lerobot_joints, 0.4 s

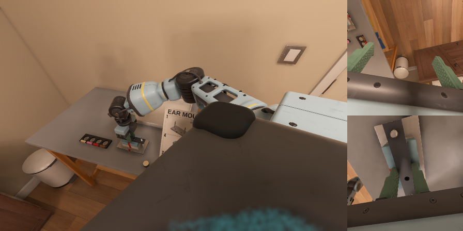R joints 93 31 -105 75 -92 69 18, 537 -217 871, 0 0 -100, 46 -89 0, 25. L joints 121 31 -75 86 -74 115 -120, 458 175 1280, 0 0 -100, 0 100 0, 110. Torso joints 501. Base. Head -47 44. Camera 90 -61 1430, 49 -53 -69, -74 -68 0
{"right_j1.pos": 92.8, "right_j2.pos": 31.0, "right_j3.pos": -105.4, "right_j4.pos": 74.7, "right_j5.pos": -92.4, "right_j6.pos": 69.0, "right_j7.pos": 17.8, "right_grip.pos": 23, "left_j1.pos": 120.8, "left_j2.pos": 31.4, "left_j3.pos": -75.2, "left_j4.pos": 86.1, "left_j5.pos": -73.8, "left_j6.pos": 115.0, "left_j7.pos": -119.5, "left_grip.pos": 100, "t1.pos": 501.3, "forward.pos": 0.0, "left.pos": 0.0, "turn_left.pos": 0.0, "pan.pos": -47.4, "tilt.pos": 43.8}

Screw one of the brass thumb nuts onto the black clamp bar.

{"right_j1.pos": 93.0, "right_j2.pos": 31.5, "right_j3.pos": -105.3, "right_j4.pos": 75.5, "right_j5.pos": -92.6, "right_j6.pos": 68.6, "right_j7.pos": 18.0, "right_grip.pos": 37, "left_j1.pos": 120.9, "left_j2.pos": 31.4, "left_j3.pos": -75.2, "left_j4.pos": 86.1, "left_j5.pos": -73.7, "left_j6.pos": 115.1, "left_j7.pos": -119.5, "left_grip.pos": 100, "t1.pos": 501.2, "forward.pos": 0.0, "left.pos": 0.0, "turn_left.pos": 0.0, "pan.pos": -47.2, "tilt.pos": 43.8}
